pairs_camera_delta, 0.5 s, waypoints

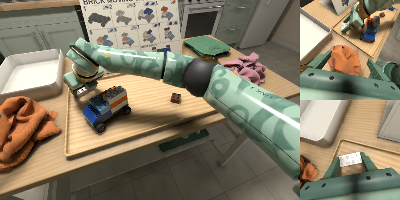R -253 -47 540, -45 30 84, 65 -53 54, 62. L -364 4 321, 44 24 87, 70 51 -50, 110. Base. Head -21 45. Camera 380, 0 -70 -71

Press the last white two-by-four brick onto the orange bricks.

R: position x=+31 y=-39 z=-68 rotation rx=+0.0 ry=-0.3 rz=-0.1 grip=-14 | L: position x=+1 y=+0 z=-1 rotation rx=+0.2 ry=+0.1 rz=-0.1 | base forward=+0 left=+0 turn_left=+0.0 | head pan=+0.0 tilt=+0.1
